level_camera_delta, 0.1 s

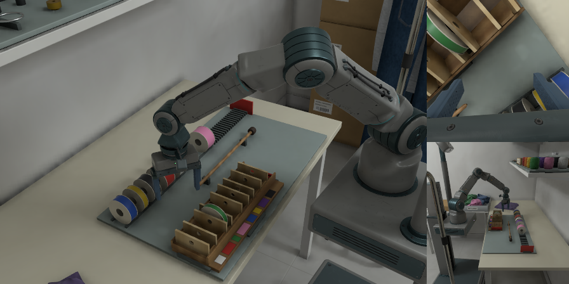R -108 767 888, 0 100 -1, -93 0 -36, 96. Base. Camera 897, -1 57 82, 100 2 0

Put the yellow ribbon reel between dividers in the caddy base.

R480500508501519500500
